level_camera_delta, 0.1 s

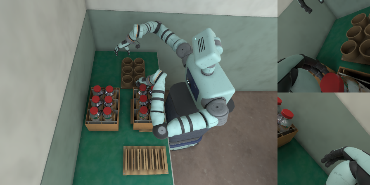R -65 794 823, 0 100 0, -100 0 -6, 68, tips 13 -1 105, 20 79 106, 6 79 106. L 76 871 605, 0 100 0, 89 0 -45, 40, tips 14 -8 105, 22 -61 105, 6 -60 105. Base. Camera 1086, 5 84 54, 100 -6 0

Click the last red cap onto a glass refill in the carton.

R500500500500500500499t501500500i500500500m500500500 L501510500500500500485t504455484i496523492m499522491 B500500500
